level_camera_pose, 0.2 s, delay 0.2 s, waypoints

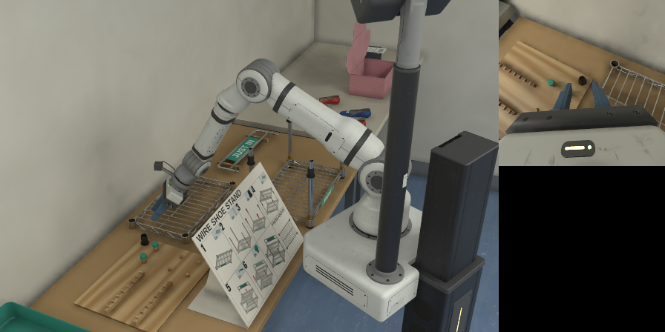R -335 1072 1538, -64 76 -7, -11 0 99, 38. Base. Camera 1196, -2 51 86, 100 3 0
R416768634436576493489500599038 B500500500

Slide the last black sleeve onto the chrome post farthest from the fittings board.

R411780633435576494491500600038 B499500501
